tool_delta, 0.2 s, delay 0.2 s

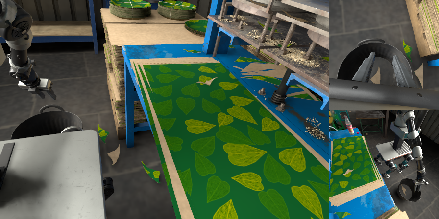R -558 689 948, -1 85 52, 100 0 1, 48. Camera 1122, 5 60 80, 100 -9 0

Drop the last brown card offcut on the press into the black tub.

R514544453495500508485
